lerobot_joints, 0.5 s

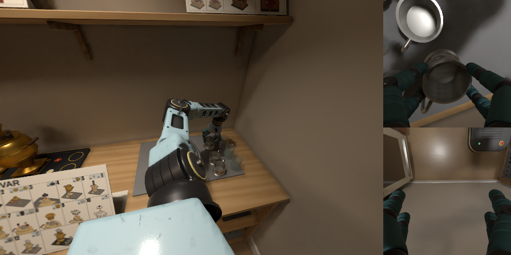R joints 25 128 -16 102 -54 95 90, 331 -478 1208, 0 0 -100, 0 100 0, 112, tips 19 -66 131, 19 66 131, -19 66 131, -19 -66 131. L joints 34 89 -53 67 -91 82 144, 311 663 914, -21 5 -98, -95 24 21, 51, tips 19 33 131, 19 -34 131, -19 -34 131, -19 34 131. Torso joints 742. Base. Head 78 36. Camera 71 87 1458, 17 79 -59, 98 -21 0
{"right_j1.pos": 24.6, "right_j2.pos": 127.8, "right_j3.pos": -15.9, "right_j4.pos": 102.4, "right_j5.pos": -53.8, "right_j6.pos": 94.6, "right_j7.pos": 90.4, "right_grip.pos": 100, "right_thumb_x.pos": 18.6, "right_thumb_y.pos": -65.9, "right_thumb_z.pos": 131.2, "right_index_x.pos": 18.6, "right_index_y.pos": 65.7, "right_index_z.pos": 131.2, "right_middle_x.pos": -18.6, "right_middle_y.pos": 65.7, "right_middle_z.pos": 131.2, "right_ring_x.pos": -18.6, "right_ring_y.pos": -65.7, "right_ring_z.pos": 131.2, "left_j1.pos": 34.3, "left_j2.pos": 89.4, "left_j3.pos": -53.2, "left_j4.pos": 67.3, "left_j5.pos": -90.6, "left_j6.pos": 82.1, "left_j7.pos": 144.1, "left_grip.pos": 45, "left_thumb_x.pos": 18.7, "left_thumb_y.pos": 32.7, "left_thumb_z.pos": 130.6, "left_index_x.pos": 18.6, "left_index_y.pos": -34.0, "left_index_z.pos": 130.9, "left_middle_x.pos": -18.6, "left_middle_y.pos": -34.2, "left_middle_z.pos": 131.0, "left_ring_x.pos": -18.6, "left_ring_y.pos": 33.9, "left_ring_z.pos": 130.8, "t1.pos": 741.8, "forward.pos": 0.0, "left.pos": 0.0, "turn_left.pos": 0.0, "pan.pos": 78.0, "tilt.pos": 35.8}

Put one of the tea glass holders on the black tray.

{"right_j1.pos": 24.4, "right_j2.pos": 127.7, "right_j3.pos": -15.7, "right_j4.pos": 102.2, "right_j5.pos": -53.8, "right_j6.pos": 94.7, "right_j7.pos": 90.4, "right_grip.pos": 100, "right_thumb_x.pos": 18.6, "right_thumb_y.pos": -65.8, "right_thumb_z.pos": 131.2, "right_index_x.pos": 18.6, "right_index_y.pos": 65.7, "right_index_z.pos": 131.2, "right_middle_x.pos": -18.6, "right_middle_y.pos": 65.7, "right_middle_z.pos": 131.2, "right_ring_x.pos": -18.6, "right_ring_y.pos": -65.7, "right_ring_z.pos": 131.2, "left_j1.pos": 30.9, "left_j2.pos": 104.7, "left_j3.pos": -71.3, "left_j4.pos": 70.1, "left_j5.pos": -73.1, "left_j6.pos": 64.3, "left_j7.pos": 118.7, "left_grip.pos": 32, "left_thumb_x.pos": 18.4, "left_thumb_y.pos": 18.2, "left_thumb_z.pos": 127.8, "left_index_x.pos": 18.6, "left_index_y.pos": -9.4, "left_index_z.pos": 125.1, "left_middle_x.pos": -18.6, "left_middle_y.pos": -10.5, "left_middle_z.pos": 125.2, "left_ring_x.pos": -18.6, "left_ring_y.pos": 11.2, "left_ring_z.pos": 125.3, "t1.pos": 741.2, "forward.pos": 0.0, "left.pos": 0.0, "turn_left.pos": 0.0, "pan.pos": 78.0, "tilt.pos": 35.8}
